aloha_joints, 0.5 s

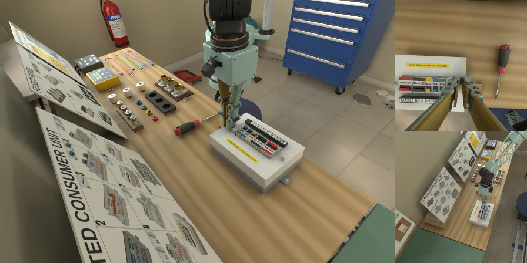R joints -21 40 97 0 44 -127, 784 285 92, 0 0 -100, -54 -84 0, 8. Torso joints 41. Base. Camera 1275 465 534, -63 -39 -67, -44 89 -10
[-0.360, 0.692, 1.687, 0.002, 0.763, -2.217, 0.05, 0.041, 0.000, 0.000, 0.000]

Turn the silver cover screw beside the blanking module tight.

[-0.357, 0.682, 1.712, 0.003, 0.743, -1.446, 0.03, 0.041, 0.000, 0.000, 0.000]
